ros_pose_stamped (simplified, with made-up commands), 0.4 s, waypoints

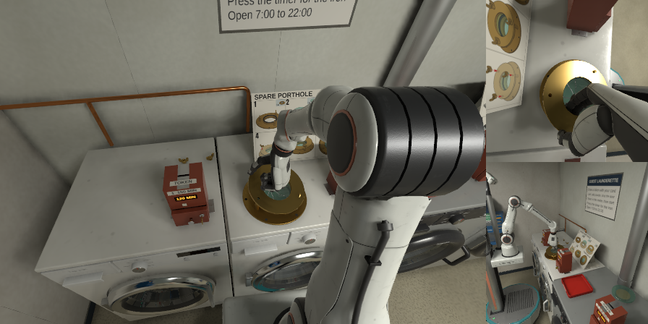R 571 46 938, 35 66 -66, -36 -56 -75, 26, tips 21 46 175, 34 95 178, 9 92 178, -14 61 79, -31 60 72. Base. Head -6 46. Camera 22 149 1587, 69 -7 -72, -10 -99 0
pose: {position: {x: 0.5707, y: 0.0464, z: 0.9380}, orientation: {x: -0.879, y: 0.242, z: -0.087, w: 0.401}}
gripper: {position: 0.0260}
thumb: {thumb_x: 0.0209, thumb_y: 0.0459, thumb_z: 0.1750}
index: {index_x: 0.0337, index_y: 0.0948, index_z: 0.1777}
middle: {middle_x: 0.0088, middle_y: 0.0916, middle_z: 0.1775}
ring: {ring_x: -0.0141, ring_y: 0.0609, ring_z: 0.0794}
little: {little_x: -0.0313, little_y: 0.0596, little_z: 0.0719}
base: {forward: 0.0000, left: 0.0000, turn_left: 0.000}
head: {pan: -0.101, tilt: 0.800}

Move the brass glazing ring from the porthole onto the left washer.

pose: {position: {x: 0.5690, y: 0.0409, z: 0.9441}, orientation: {x: -0.855, y: 0.232, z: -0.106, w: 0.452}}
gripper: {position: 0.0304}
thumb: {thumb_x: 0.0212, thumb_y: 0.0399, thumb_z: 0.1769}
index: {index_x: 0.0335, index_y: 0.0921, index_z: 0.1784}
middle: {middle_x: 0.0088, middle_y: 0.0927, middle_z: 0.1784}
ring: {ring_x: -0.0141, ring_y: 0.0579, ring_z: 0.0894}
little: {little_x: -0.0303, little_y: 0.0565, little_z: 0.0809}
